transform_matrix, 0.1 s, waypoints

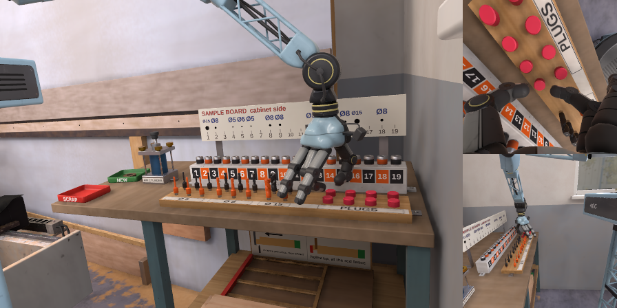R 405 -659 44, 2 -3 -100, -62 78 -3, 36, tips 0 -31 158, 30 124 157, 0 29 160, -30 124 157. Base. Camera -398 -556 311, 97 16 -20, 14 -98 -10
matrix: -0.781 -0.624 0.016 0.405 -0.624 0.781 -0.025 -0.659 0.003 -0.030 -1.000 0.044; gripper: 0.036; thumb: 0.000 -0.031 0.158; index: 0.030 0.124 0.157; middle: 0.000 0.029 0.160; ring: -0.030 0.124 0.157
base: 0.000 0.000 0.000

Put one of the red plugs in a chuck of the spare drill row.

matrix: -0.789 -0.614 0.019 0.405 -0.615 0.789 -0.020 -0.658 -0.003 -0.027 -1.000 0.033; gripper: 0.037; index: 0.030 0.126 0.157; ring: -0.030 0.126 0.157
